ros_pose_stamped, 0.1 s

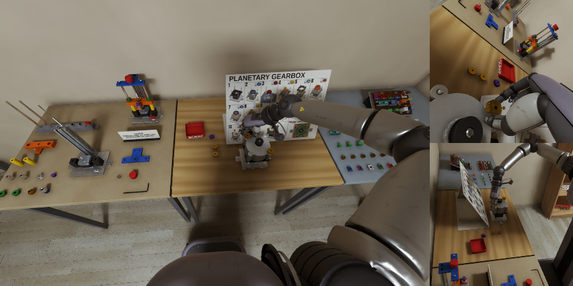R 509 -163 126, 0 0 -100, 41 91 0, 11, tips 13 24 104, 13 56 105, 5 38 53, -9 36 47. Base. Camera 122 -7 669, 55 -4 -83, -7 -100 0
pose: {position: {x: 0.5090, y: -0.1628, z: 0.1265}, orientation: {x: -0.210, y: -0.978, z: -0.002, w: 0.002}}
gripper: {position: 0.0108}
thumb: {thumb_x: 0.0128, thumb_y: 0.0236, thumb_z: 0.1044}
index: {index_x: 0.0130, index_y: 0.0563, index_z: 0.1050}
middle: {middle_x: 0.0053, middle_y: 0.0377, middle_z: 0.0530}
ring: {ring_x: -0.0091, ring_y: 0.0364, ring_z: 0.0466}
base: {forward: 0.0000, left: 0.0000, turn_left: 0.000}

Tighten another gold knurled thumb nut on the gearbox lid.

pose: {position: {x: 0.5083, y: -0.1627, z: 0.1261}, orientation: {x: -0.210, y: -0.978, z: -0.002, w: 0.001}}
gripper: {position: 0.0000}
thumb: {thumb_x: 0.0155, thumb_y: 0.0330, thumb_z: 0.1021}
index: {index_x: 0.0142, index_y: 0.0467, index_z: 0.1026}
middle: {middle_x: 0.0053, middle_y: 0.0377, middle_z: 0.0529}
ring: {ring_x: -0.0091, ring_y: 0.0364, ring_z: 0.0465}
